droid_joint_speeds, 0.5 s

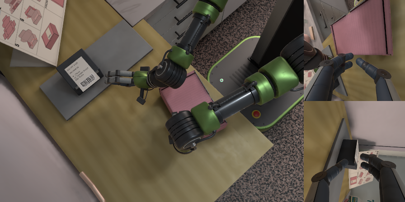R joints -17 20 53 -42 -64 75, 683 -238 975, 68 -71 -18, 21 -4 98, 29, tips 0 -24 145, 12 22 147, -12 22 147. L joints -12 34 55 -3 -88 -109, 612 31 1001, -31 -51 -80, 42 68 -60, 6, tips 0 12 145, 12 -11 147, -12 -11 146. Torso joints 816. Base. Camera 773 222 1996, -13 -29 -95, -76 65 -9

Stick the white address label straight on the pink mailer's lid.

[0.01, 0.05, -0.10, -0.04, 0.07, 0.15, 0.77, 0.000, 0.000, 0.000, 0.000, 0.000, 0.000, 0.000, 0.000, 0.000, 0.00, 0.00, 0.01, 0.00, 0.00, 0.00, 0.95, 0.000, 0.000, 0.000, 0.000, 0.000, 0.000, 0.000, 0.000, 0.000, 0.000, 0.000, 0.000, 0.000]
